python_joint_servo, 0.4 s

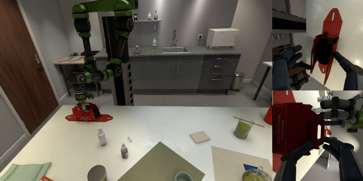R joints -27 0 106 6 -79 -13, 559 67 1055, 71 59 -39, 29 25 92, 25, tips 0 -21 145, 12 21 147, -12 21 147. L joints -5 26 82 -4 -100 -156, 568 156 1049, -48 -18 -86, 80 29 -52, 84, tips 0 52 146, 12 -50 147, -12 -50 147. Torso joints 783. Base. Camera 1136 829 1605, -77 -39 -50, -43 90 -5
right.servo_j([-0.471, 0.006, 1.842, 0.104, -1.379, -0.223])
right.gripper.move(0.025)
right.move_thumb(0.000, -0.021, 0.145)
right.move_index(0.012, 0.021, 0.147)
right.move_middle(-0.012, 0.021, 0.147)
left.servo_j([-0.086, 0.461, 1.433, -0.067, -1.750, -2.721])
left.gripper.move(0.084)
left.move_thumb(0.000, 0.052, 0.146)
left.move_index(0.012, -0.050, 0.147)
left.move_middle(-0.012, -0.050, 0.147)
torso.move(0.783)
base.move(0.000, 0.000, 0.000)

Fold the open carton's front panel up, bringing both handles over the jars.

right.servo_j([-0.471, 0.010, 1.836, 0.102, -1.379, -0.222])
right.move_thumb(0.000, -0.021, 0.146)
right.move_index(0.012, 0.021, 0.146)
right.move_middle(-0.012, 0.021, 0.146)
left.servo_j([-0.226, 0.115, 1.840, -0.353, -1.371, -2.606])
left.move_thumb(0.000, 0.051, 0.146)
